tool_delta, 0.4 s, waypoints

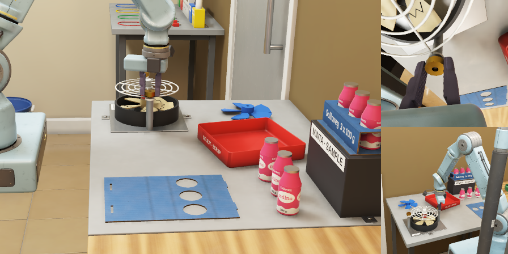R -72 465 1542, -1 100 0, 99 0 -10, 25. Base. Camera 572, 1 34 94, 100 -4 0

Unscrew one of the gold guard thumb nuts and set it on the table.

R510496499500501394494 B500500500
